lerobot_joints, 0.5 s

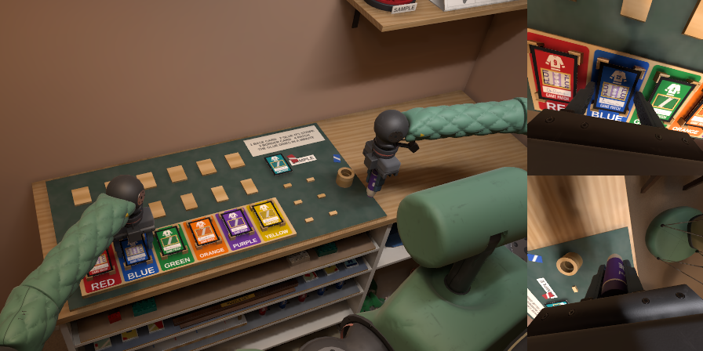R joints 115 76 -114 138 -87 85 -16, 508 -342 122, 0 0 -100, -98 22 0, 29. L joints 88 59 -94 112 -93 85 -139, 718 312 44, 0 0 -100, -21 -98 0, 70. Torso joints 566. Base. Camera -132 600 1163, 55 -46 -69, -58 -81 7
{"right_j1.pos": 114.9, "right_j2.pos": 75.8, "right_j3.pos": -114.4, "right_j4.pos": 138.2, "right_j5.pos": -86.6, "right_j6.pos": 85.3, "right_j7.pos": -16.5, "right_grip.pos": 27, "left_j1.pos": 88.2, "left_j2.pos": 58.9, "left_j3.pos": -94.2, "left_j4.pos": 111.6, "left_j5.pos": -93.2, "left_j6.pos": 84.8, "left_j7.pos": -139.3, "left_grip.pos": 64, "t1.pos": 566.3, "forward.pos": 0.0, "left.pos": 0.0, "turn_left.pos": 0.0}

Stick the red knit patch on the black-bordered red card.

{"right_j1.pos": 114.9, "right_j2.pos": 75.8, "right_j3.pos": -114.4, "right_j4.pos": 138.2, "right_j5.pos": -86.5, "right_j6.pos": 85.4, "right_j7.pos": -16.5, "right_grip.pos": 19, "left_j1.pos": 88.8, "left_j2.pos": 58.1, "left_j3.pos": -93.6, "left_j4.pos": 111.7, "left_j5.pos": -92.6, "left_j6.pos": 85.8, "left_j7.pos": -137.1, "left_grip.pos": 64, "t1.pos": 566.4, "forward.pos": 0.0, "left.pos": 0.0, "turn_left.pos": 0.0}
